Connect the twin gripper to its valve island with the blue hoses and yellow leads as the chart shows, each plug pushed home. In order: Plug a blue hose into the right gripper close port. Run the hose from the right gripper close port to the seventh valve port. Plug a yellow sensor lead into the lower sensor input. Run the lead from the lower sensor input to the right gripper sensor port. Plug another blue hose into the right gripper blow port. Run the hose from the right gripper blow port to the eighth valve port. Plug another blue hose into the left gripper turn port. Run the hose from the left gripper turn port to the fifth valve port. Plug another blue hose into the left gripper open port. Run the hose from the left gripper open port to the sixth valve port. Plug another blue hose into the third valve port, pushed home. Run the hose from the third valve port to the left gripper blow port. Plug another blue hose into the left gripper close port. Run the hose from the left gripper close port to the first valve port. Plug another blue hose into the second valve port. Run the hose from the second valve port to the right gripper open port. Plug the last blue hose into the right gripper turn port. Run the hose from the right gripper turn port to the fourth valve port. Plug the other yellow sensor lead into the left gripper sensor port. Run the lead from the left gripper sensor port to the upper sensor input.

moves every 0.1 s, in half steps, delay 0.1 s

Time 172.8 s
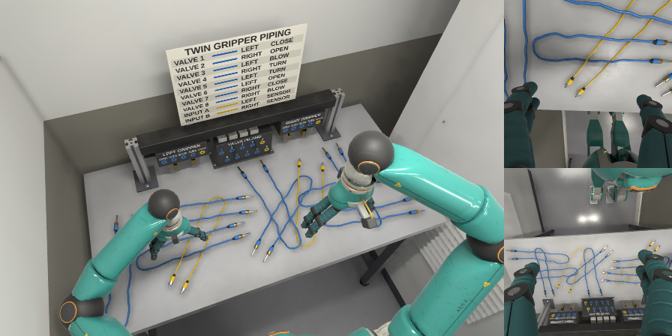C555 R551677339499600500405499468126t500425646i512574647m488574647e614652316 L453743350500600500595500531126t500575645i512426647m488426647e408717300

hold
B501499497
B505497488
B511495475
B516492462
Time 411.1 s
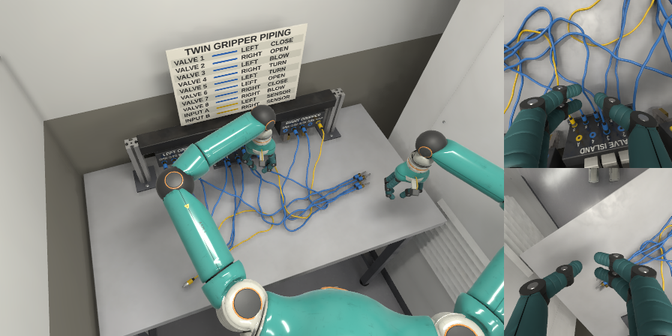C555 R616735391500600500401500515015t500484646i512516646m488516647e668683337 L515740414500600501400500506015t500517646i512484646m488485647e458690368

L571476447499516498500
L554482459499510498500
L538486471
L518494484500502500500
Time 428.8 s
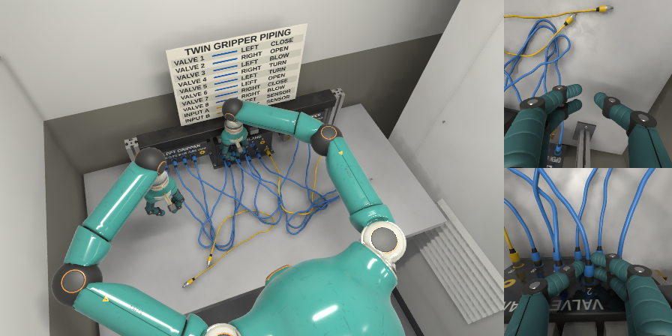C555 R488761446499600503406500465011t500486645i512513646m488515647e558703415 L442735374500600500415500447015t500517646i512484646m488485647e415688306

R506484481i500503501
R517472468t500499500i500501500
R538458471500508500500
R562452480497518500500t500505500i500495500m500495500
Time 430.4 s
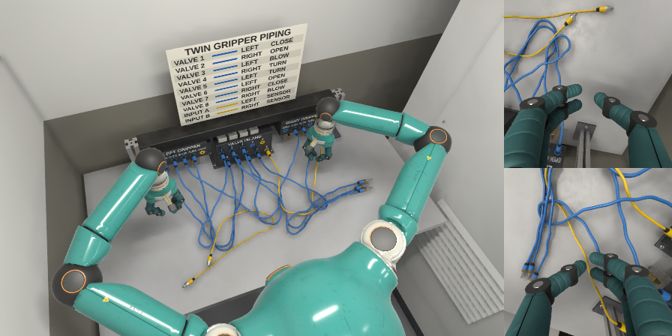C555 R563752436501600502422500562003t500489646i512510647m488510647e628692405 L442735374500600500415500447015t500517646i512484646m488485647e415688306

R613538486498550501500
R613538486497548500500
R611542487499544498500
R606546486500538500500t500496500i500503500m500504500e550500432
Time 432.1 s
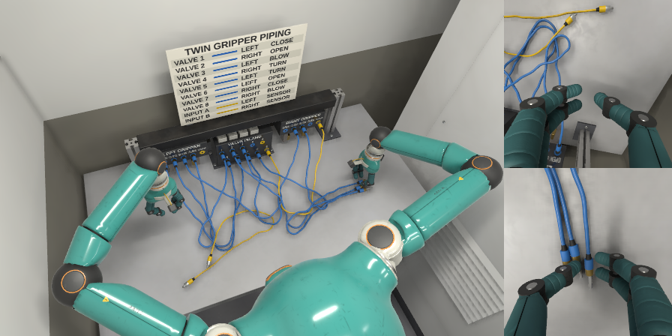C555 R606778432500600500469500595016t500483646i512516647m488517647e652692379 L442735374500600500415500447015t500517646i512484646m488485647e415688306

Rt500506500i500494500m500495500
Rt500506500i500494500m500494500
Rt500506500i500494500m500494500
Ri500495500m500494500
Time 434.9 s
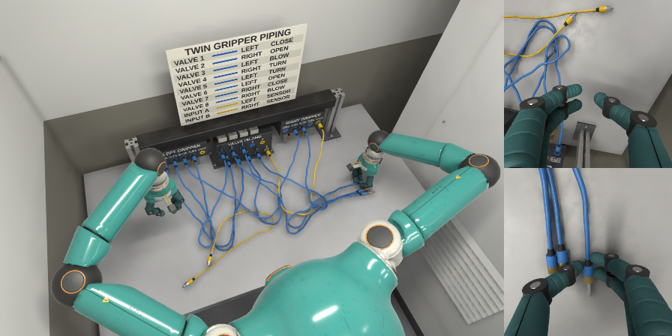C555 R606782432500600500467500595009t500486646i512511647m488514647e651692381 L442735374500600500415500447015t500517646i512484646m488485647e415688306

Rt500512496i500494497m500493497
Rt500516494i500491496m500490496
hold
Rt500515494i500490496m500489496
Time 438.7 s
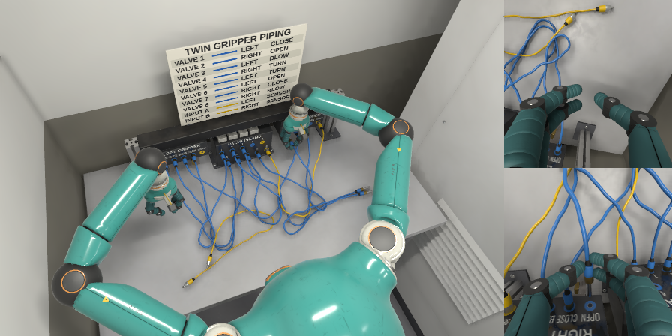C555 R541753452499600500405499468006t500488645i512509646m488513646e607697415 L442735374500600500415500447015t500517646i512484646m488485647e415688306

hold
hold
R497498507504498492500
R495496513507498485500
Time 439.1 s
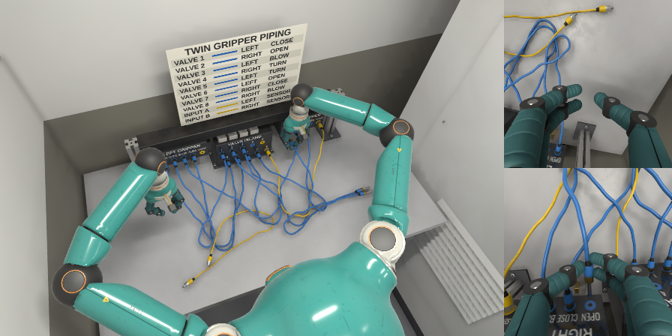C555 R541752453502600501405502468006t500488645i512509646m488513646e606696415 L442735374500600500415500447015t500517646i512484646m488485647e415688306

R493496515507496483500
R495498513507496483500e466492507
R495500511505498489500e476492505
R497504510502500496500
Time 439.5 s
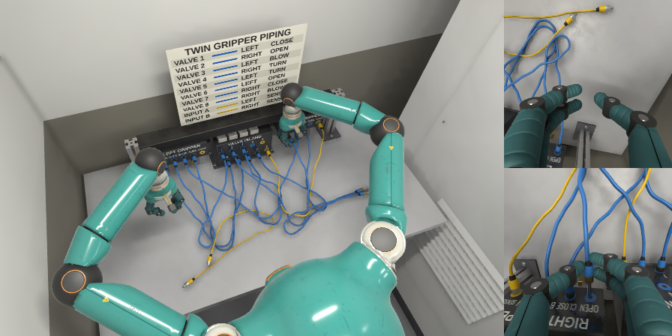C555 R540752455512599506407513466006t500488645i512509646m488513646e600696417 L442735374500600500415500447015t500517646i512484646m488485647e415688306

R497508510
R497506510
R496502508
R497500507
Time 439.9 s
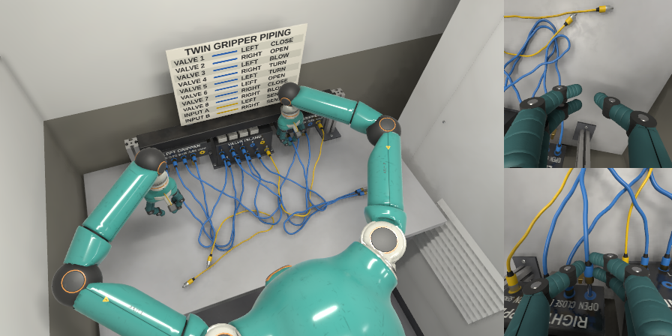C555 R539753457513599506407514466006t500488645i512509646m488513647e597696417 L442735374500600500415500447015t500517646i512484646m488485647e415688306

hold
hold
hold
R499500506
R497502510
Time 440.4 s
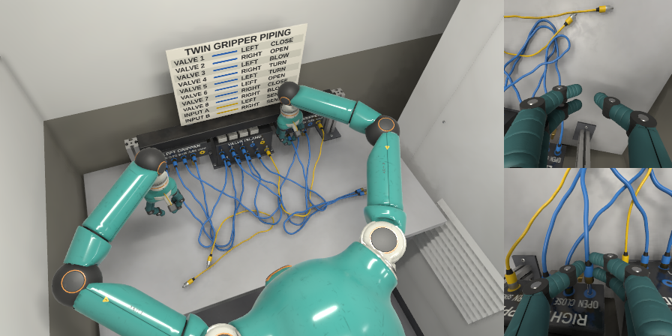C555 R539753458513599506407514467006t500488645i512509646m488513647e597696417 L442735374500600500415500447015t500517646i512484646m488485647e415688306

R495502511
R496500512
R495500513
R495502513
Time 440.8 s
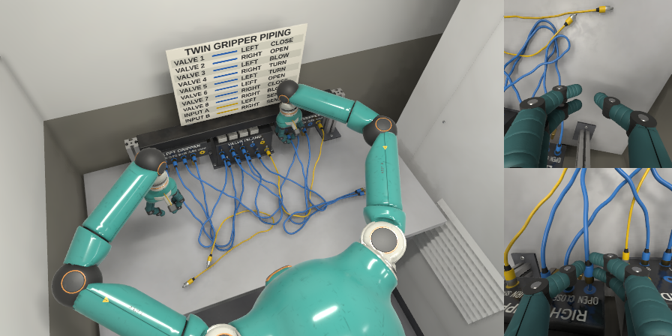C555 R538753460513599506407514466006t500488645i512509646m488513647e595696417 L442735374500600500415500447015t500517646i512484646m488485647e415688306

hold
hold
hold
R497500510t500518492i500486494m500485494
R496500515t500525486i500480490m500479490
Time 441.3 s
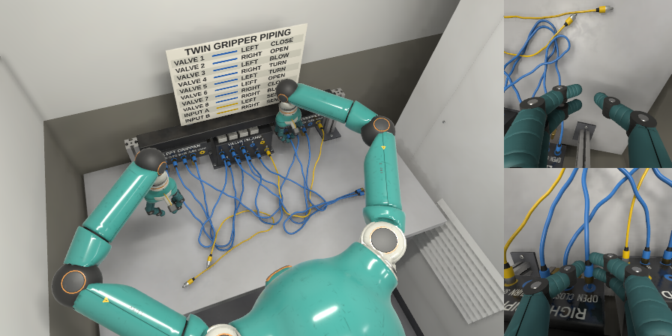C555 R538753461513599506407514466006t500488645i512509646m488513647e594697418 L442735374500600500415500447015t500517646i512484646m488485647e415688306

R494500519t500526485i500479489m500478490
R491502521t500526485
R492502523
R493500522
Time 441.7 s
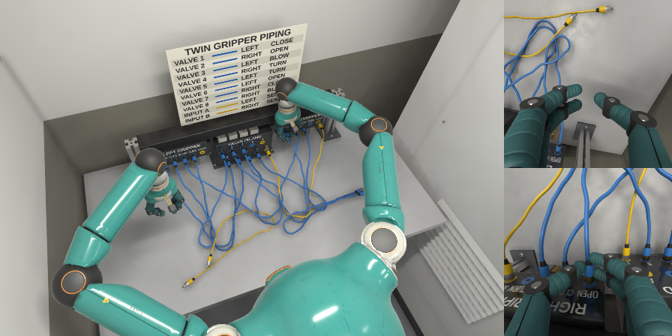C555 R537753463513599505407514466005t500489645i512509647m488513646e592697418 L442735374500600500415500447015t500517646i512484646m488485647e415688306

R493502517
hold
hold
R497500507
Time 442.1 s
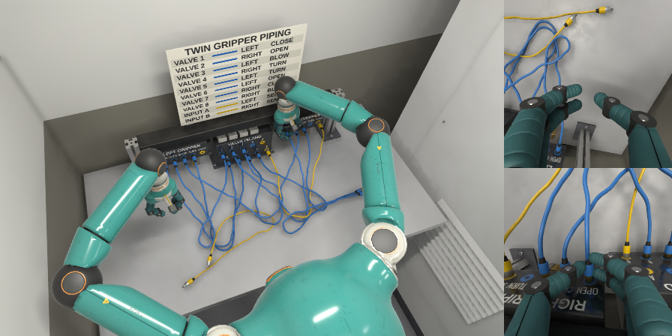C555 R537753464514599505407514466005t500489645i512509647m488513647e591698418 L442735374500600500415500447015t500517646i512484646m488485647e415688306

R502500499t500519490i500485493m500484493
R502500499t500505497i500497497m500494497
Rt500495501i500505500m500502500
R500498500t500494501i500506500m500502500
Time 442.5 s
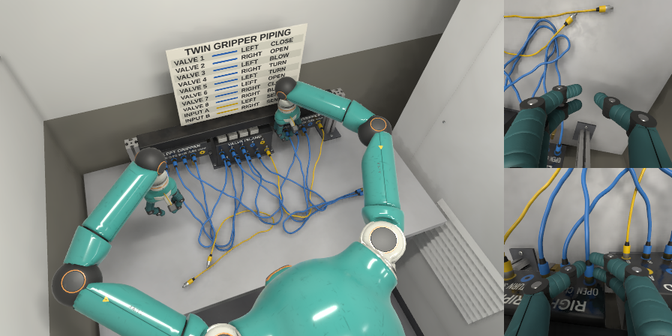C555 R537753463513599506407514466006t500489645i512510647m488513647e592697418 L442736374500600500415500447015t500517646i512484646m488485647e415688306

R500494497t500494501i500506501m500502500
R507484483t500497501i500503501
R517474468498502501500i500501500
R539462465500516503500t500501500e550474487 Le500500500
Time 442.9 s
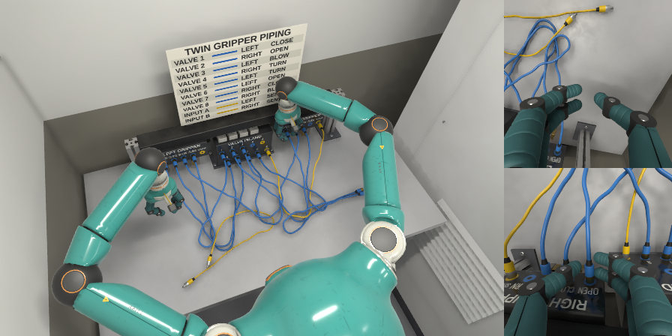C555 R538750461513599506407514467016t500482646i512516647m488516647e596696417 L442736374500600500415500447015t500517646i512484646m488485647e415688306

R560460467498534504500
R583478461498552504500
R600504454498564504500
R604518446499570506500
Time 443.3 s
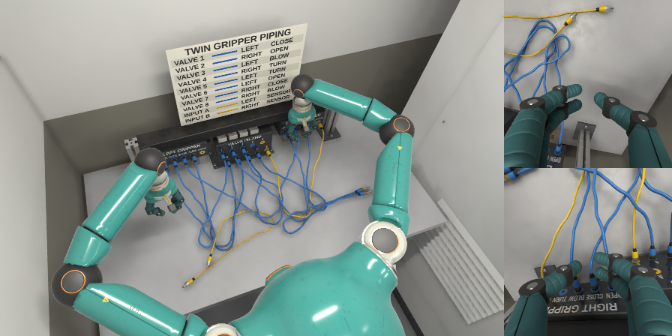C555 R550744454511599503401511489016t500483646i512516647m488516647e608692414 L442735374500600500415500447015t500517646i512484646m488485647e415688306

R600524441501572504500
R596526439501572504500
R596526439501572504500
R596528439501574504500
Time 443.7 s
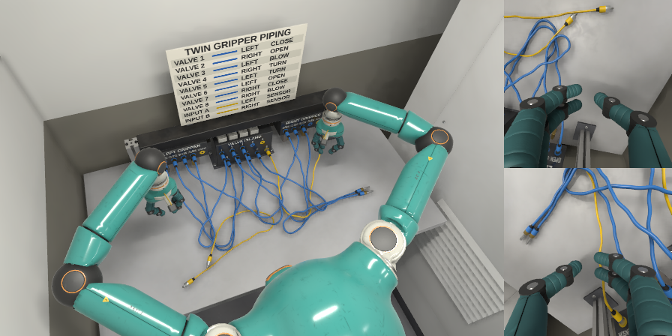C555 R572749442507600499409507541016t500483646i512516647m488516647e631692402 L442735374500600500415500447015t500517646i512484646m488485647e415688306

R595534440502574503500
R587552446502568503500e567500415
R572570453502562503500t500496500i500504500m500504500e551504427
R558578464502550503500t500495500i500505500m500505500e533504447
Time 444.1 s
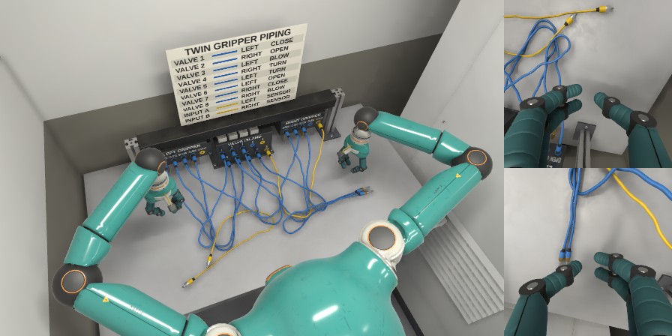C555 R592758429503600498442503582015t500483646i512516647m488516647e649691384 L442735374500600500415500447015t500517646i512484646m488485647e415688306

R545572473503538500500
R529558482503524500500
R516544488503512500500
R507524495501504502500
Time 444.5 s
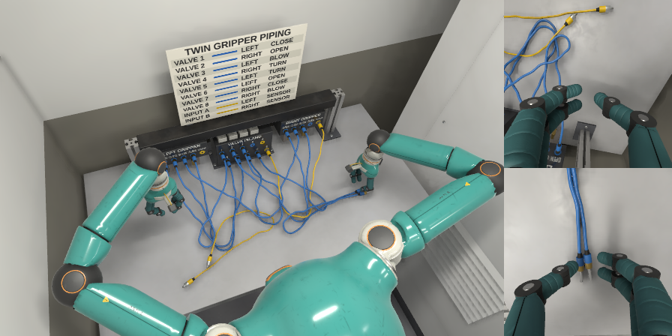C555 R602774422501600500470500595025t500478646i512521647m488521647e655691374 L442735374500600500415500447015t500517646i512484646m488485647e415688306

hold
R501500502500500500500
hold
hold
hold
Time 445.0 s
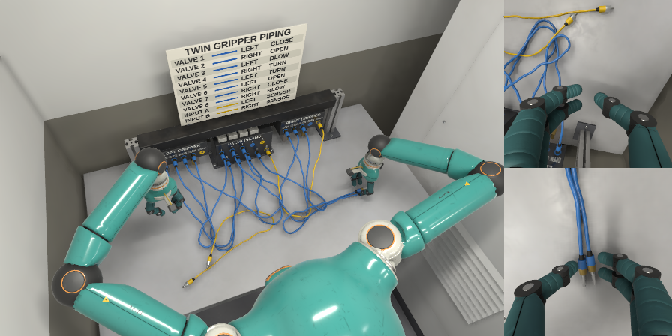C555 R603776422500600500471500596025t500478646i512521647m488521647e655691374 L442735374500600500415500447015t500517646i512484646m488485647e415688306

R497508502500488500500t500506500i500495500m500495500
R492514503501476502500
R494510502501482502500t500506500i500495500m500495500
R500504500t500506500i500495500m500495500
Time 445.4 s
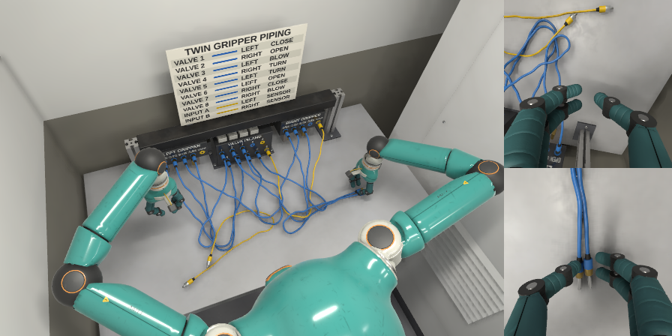C555 R602778423500600501460499592015t500484646i512516647m488516647e654691375 L442735374500600500415500447015t500517646i512484646m488485647e415688306

Rt500506500i500495500m500495500
Rt500506500i500495500m500495500
Rt500506500i500495500m500494500
Rt500506500i500495500m500494500
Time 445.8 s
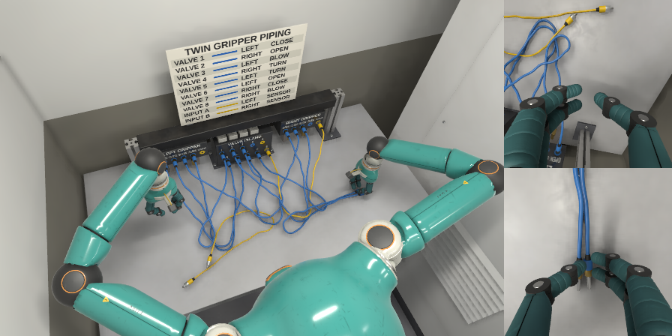C555 R602778423500600501460499592004t500490646i512511647m488512647e654691375 L442735374500600500415500447015t500517646i512484646m488485647e415688306

Ri500495500m500494500
Rt500501500i500497500m500498500
R500504500t500507496i500494497m500494497
R500506500t500510495i500493497m500492497
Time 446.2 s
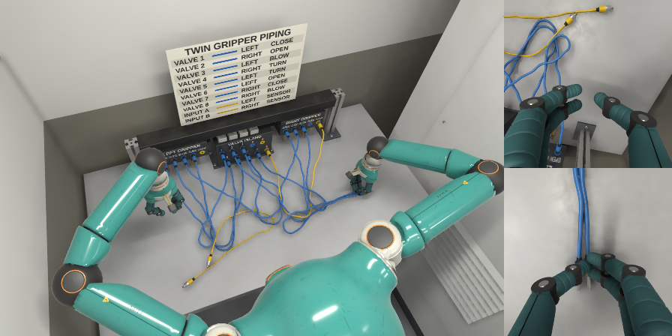C555 R602778423500600501460499592000t500495646i512507647m488506647e654691375 L442735374500600500415500447015t500517646i512484646m488485647e415688306

R500508500t500505497i500496498m500496498
R500508500t500497500i500501500m500501500
R500510500t500487501i500510501m500510501
R500512500t500493501i500505501m500505501
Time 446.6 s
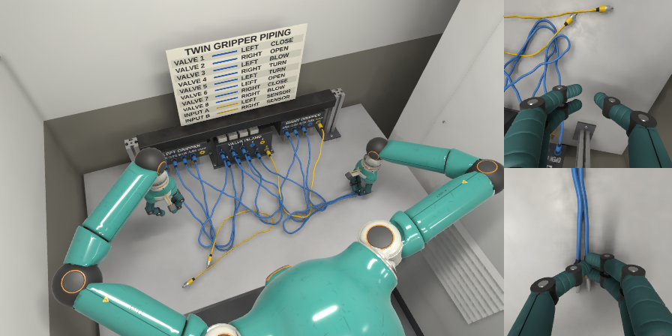C555 R602780423500600501460499592000t500495645i512506646m488505646e654691376 L442735374500600500415500447015t500517646i512484646m488485647e415688306

R500512500t500487501i500511501m500512501
R500510500t500489501m500508500
R500510500t500488501
Rt500495500
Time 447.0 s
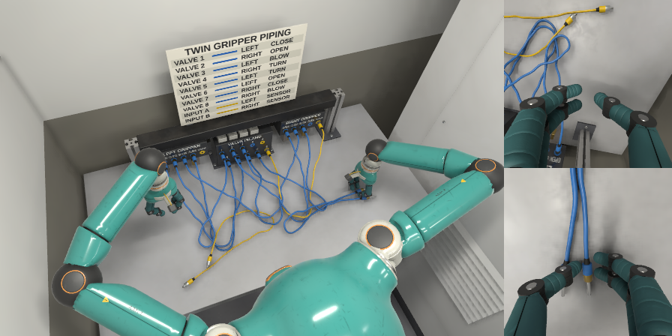C555 R602782423500600501460499592018t500481645i512516647m488517647e653692377 L442736374500600500415500447015t500517646i512484646m488485647e415688306

Rt500499500
Rt500502500
hold
Rt500502500
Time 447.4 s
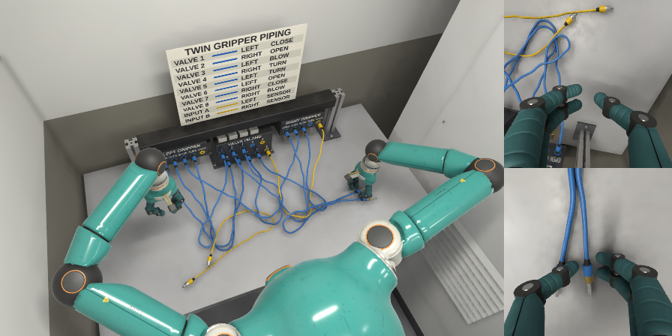C555 R602782423500600501460499592022t500479645i512518647m488518647e653692377 L442735374500600500415500447015t500517646i512484646m488485647e415688306

R500500500500498500500t500501500i500499500m500499500
R502498499497496500500t500504499i500496499m500496499
R502500499497494500500t500501500i500498500m500499500
R500506500i500500499
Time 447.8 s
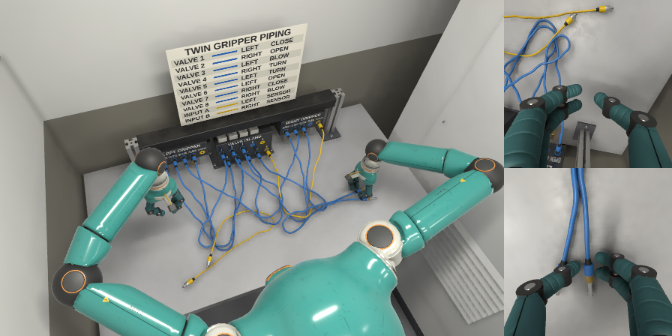C555 R602782422500600499458501591017t500482645i512516647m488516646e653692377 L442735374500600500415500447015t500517646i512484646m488485647e415688306

R500510500i500501500
hold
hold
Rt500504501i500497501m500496501
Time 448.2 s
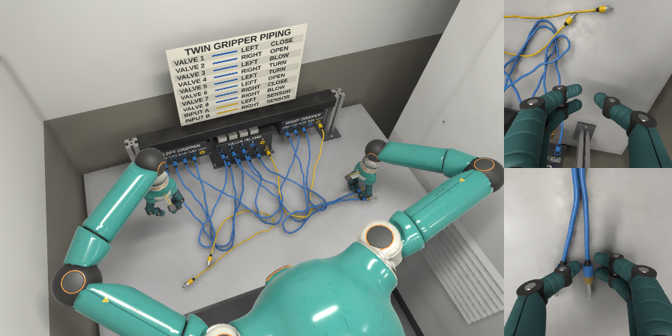C555 R602782423500600500457500590017t500482645i512516646m488516646e653692377 L442735374500600500415500447015t500517646i512484646m488485647e415688306

hold
Rt500505500i500496500
Rt500506500i500495500m500495500
Rt500502500i500495500m500499500
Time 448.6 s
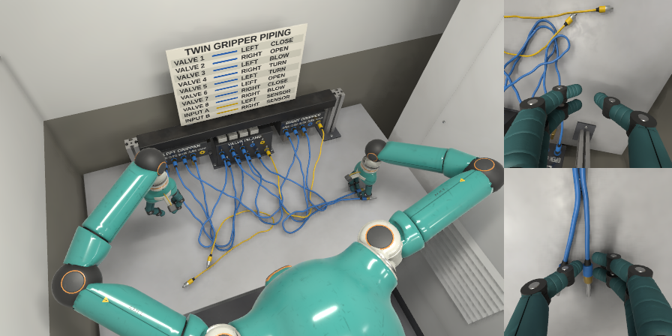C555 R602782422500600500457500590011t500485646i512513647m488513647e653692377 L442735374500600500415500447015t500517646i512484646m488485647e415688306

Ri500495500
Rt500500499i500494499
Rt500506498i500497499m500496499
Rt500511496i500494497m500492497
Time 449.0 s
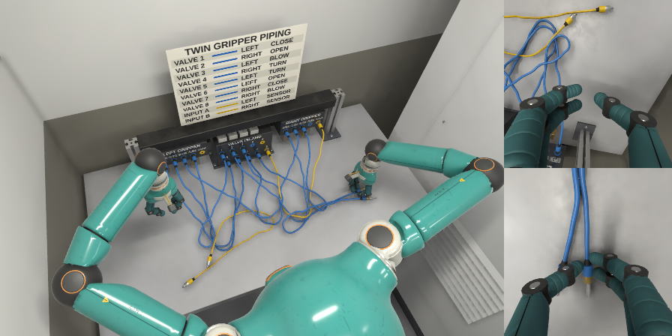C555 R602782423500600500457500590009t500485646i512509647m488513647e653692377 L442736374500600500415500447015t500517646i512484646m488485647e415688306

Rt500516494i500491496m500489496
hold
Rt500515493i500490495m500488495
R502504499t500516493i500489495
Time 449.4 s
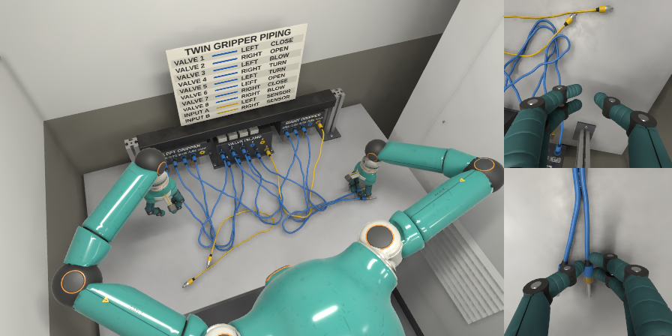C555 R602782423500600500457500590006t500487646i512509647m488512647e653692377 L442735374500600500415500447015t500517646i512484646m488485647e415688306

hold
R502502499
hold
hold
R500482500
